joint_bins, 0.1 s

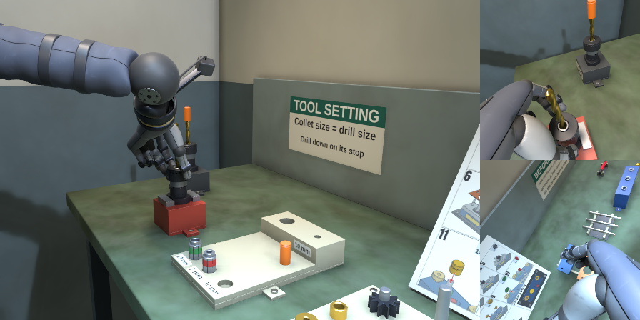R joints 133 58 -99 132 -98 98 -10, 470 -227 1219, 65 38 -66, 18 -92 -35, 96, tips 15 -12 123, 21 106 124, 4 106 125, -13 107 122, -28 104 102. L joints 89 83 -99 113 43 -88 139, 485 524 971, 41 3 -91, 9 -100 1, 49, tips 15 -15 124, 24 -78 125, 6 -79 125, -10 -40 64, -22 -39 58. Torso joints 703. Camera 172 -139 1169, 55 80 -24, 82 -57 1

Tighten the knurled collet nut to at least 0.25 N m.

128 128 128 128 128 128 128 255 128 128 128 128 128 128 128 128 128 128 128 128 128 128 128 128 128 128 128 128 128 128 131 128 128 128 128 128 128 128 128 128 128 128 129 128 128 128 128
